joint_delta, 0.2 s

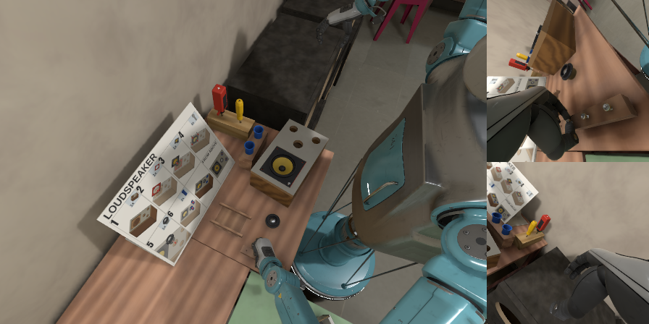R joints 13 142 -44 129 -38 6 162, 332 -460 1137, 0 0 -100, 100 0 0, 57, tips 15 11 124, 21 82 125, 4 83 125. L joints 61 63 -110 104 12 -12 22, 388 261 818, 32 12 -94, -35 94 0, 0, tips 18 -36 106, 19 -56 108, 6 -43 68. Torso joints 399. Base. Camera 378 436 1734, 15 -48 -87, -95 -30 0

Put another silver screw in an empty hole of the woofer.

R500500500500500500500501t499500500i500500500m500500500 L532510478523519491492500t500498499i500502499m500500500
